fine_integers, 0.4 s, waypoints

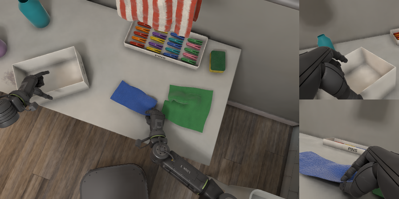R 450 -276 22, 59 31 -74, 78 -44 44, 0, tips 11 22 104, 16 31 101, 5 38 53, -9 36 47, -18 35 43. L 571 86 158, 16 -42 -89, -99 -3 -17, 60, tips 13 11 103, 13 -89 104, 5 -36 64, -9 -34 57, -18 -32 52. Camera 269 -253 970, 24 -4 -97, -13 -99 1
45029,-27627,2151,23562,16101,10842,0,1084,2240,10377,1615,3086,10075,528,3776,5297,-861,3625,4710,-1822,3487,4264,57124,8634,15753,20359,-20496,6309,6037,1261,1061,10316,1316,-8885,10370,501,-3586,6443,-910,-3412,5706,-1796,-3212,5158

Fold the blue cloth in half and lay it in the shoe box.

45025,-27635,2155,23564,16095,10863,0,1430,3907,9876,1813,2208,9571,528,3777,5289,-877,3646,4703,-1790,3485,4265,55917,7624,15996,19911,-20851,6622,4006,1256,-563,10423,1215,-7185,10478,509,-3664,6271,-804,-3353,5545,-1796,-3301,5053
